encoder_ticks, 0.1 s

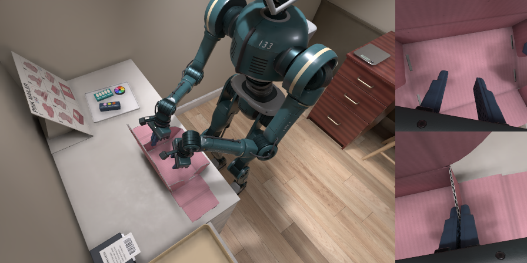R joints 19 5 -31 93 2 -87 32, 501 -101 53, 40 -2 -92, -2 -100 1, 2. L joints 26 6 -29 90 27 -93 9, 487 49 84, 17 -28 -94, -42 -89 19, 38. Torso joints 468. Base. Camera 737 460 977, -39 -44 -81, -79 61 5
2268,2110,1701,3102,2069,1057,2408,2,2346,2113,1719,3077,2353,985,2150,38,468,0,0,2048

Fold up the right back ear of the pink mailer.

2273,2107,1699,3081,2077,1056,2401,0,2362,2154,1672,3137,2363,937,2066,78,468,0,0,2048
